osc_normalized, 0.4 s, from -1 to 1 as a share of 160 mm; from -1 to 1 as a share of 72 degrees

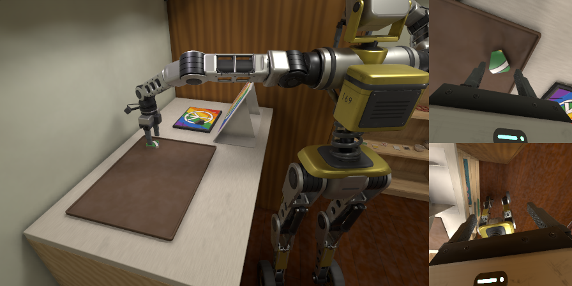R 321 -118 1258, 0 0 -100, 0 -100 0, 110. L 216 716 907, 0 0 -100, 97 -26 0, 62. Base. Camera -667 501 1441, 84 -5 -54, -6 -100 0

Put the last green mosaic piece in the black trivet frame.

[0.000, 0.000, 0.000, 0.000, 0.000, 0.000, -1.00, 0.004, 0.018, -0.074, 0.000, 0.000, 0.007, -0.13, 0.000, 0.000, 0.000]
